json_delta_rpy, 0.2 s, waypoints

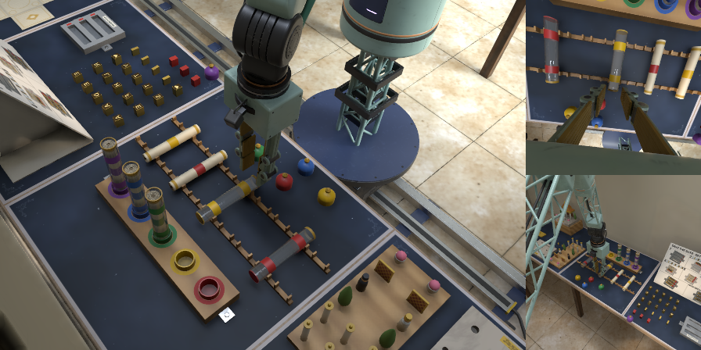R 755 242 76, 0 -2 -100, 0 -100 2, 40. Base. Camera 1202 711 896, -43 -43 -79, -75 66 5

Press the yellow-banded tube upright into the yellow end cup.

{"arm": {"position": {"x": -1.0, "y": -0.9, "z": -3.5}, "rotation": {"roll": 1.1, "pitch": 0.1, "yaw": -0.4}}, "base": {"forward": 0.1, "left": 0.0, "turn_left": 0.0}}
